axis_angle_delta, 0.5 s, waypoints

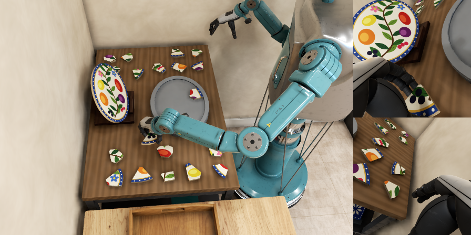R 399 -290 118, 0 0 -100, 100 0 0, 96, tips 15 -12 123, 21 106 124, 4 106 125. L 565 367 68, -1 2 -100, -91 42 2, 46, tips 15 -14 124, 24 -77 126, 7 -74 125. Base. Camera 300 1051 1107, 15 -61 -78, -97 -26 2

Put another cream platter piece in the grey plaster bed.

right position: 0.0 0.0 0.0; thumb: 0.0 0.0 0.0; index: 0.0 0.0 0.0; middle: 0.0 0.0 0.0
left position: -7.7 -9.9 0.1; rotation: 0.01 0.23 -0.97 13.2; gripper: 3.2; thumb: 0.1 -1.1 -0.1; index: -0.1 0.5 -0.1; middle: 0.0 0.5 -0.1
base: 0.0 0.0 0.0
